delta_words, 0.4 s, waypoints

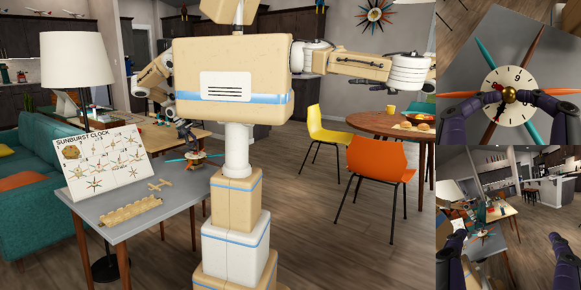R 577 143 1172, -55 14 82, 82 27 50, 126, tips 0 -74 146, 0 74 147. L -138 512 1550, 49 87 -12, -23 0 -97, 19, tips 0 19 130, 0 -17 130. Base. Camera 637, -1 31 95, 100 2 0

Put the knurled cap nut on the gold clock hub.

R away 1 L right 1 down 2 near 1 tipaway 0 close 14t500494497i500509496 B500500500
